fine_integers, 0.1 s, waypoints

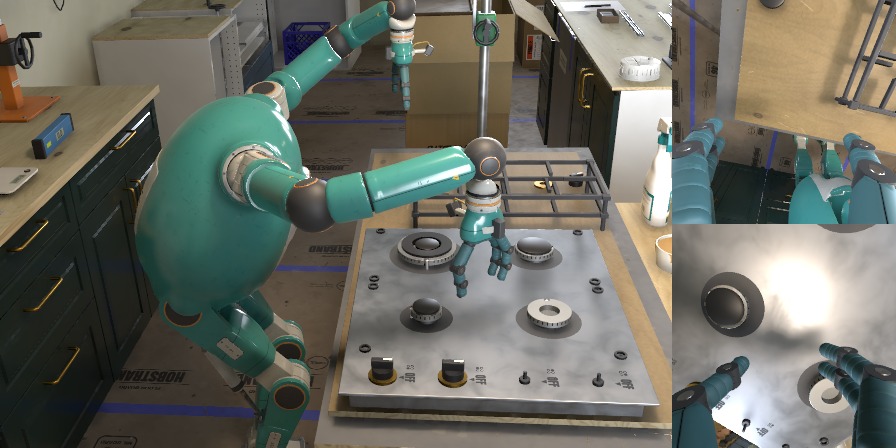R 476 -554 134, 0 0 -100, 81 58 0, 76, tips 0 -47 145, 12 46 147, -12 46 147. L 446 242 231, 0 1 -100, 0 -100 -1, 126, tips 0 75 145, 12 -74 147, -12 -74 147. Base. Camera 182 -1734 868, 3 89 -45, 100 -6 -5
47576,-55378,13449,14348,27936,-21,7609,0,-4711,14537,1152,4627,14650,-1151,4587,14660,44584,24175,23086,-31356,-13,-5,12610,0,7514,14544,1151,-7404,14655,-1152,-7404,14655,0,0,0

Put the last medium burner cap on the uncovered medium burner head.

47514,-55470,13441,14332,27949,-2,7624,0,-4723,14532,1151,4664,14650,-1152,4623,14660,44594,24144,23045,-31423,-13,2,12610,0,7514,14544,1151,-7404,14655,-1151,-7404,14655,122,262,1125
